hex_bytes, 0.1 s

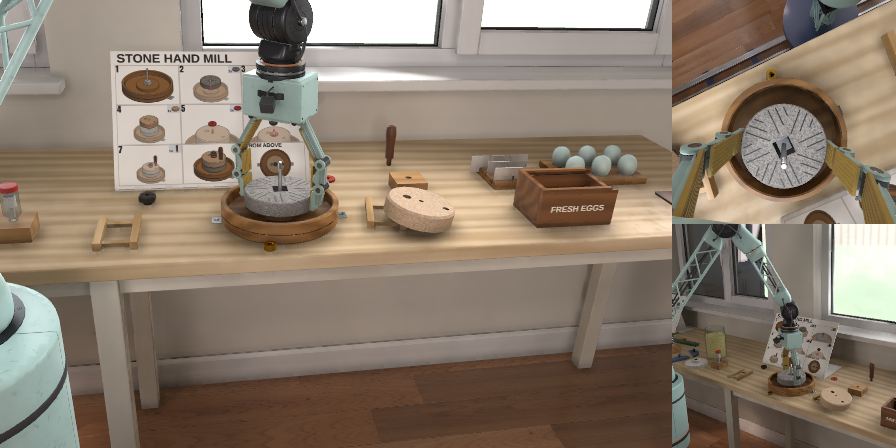R -88 533 1230, 0 100 1, -92 0 38, 139. Base. Camera 586, 2 43 90, 100 -4 0

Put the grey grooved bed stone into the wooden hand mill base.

7FF8008148008008001CC800800800
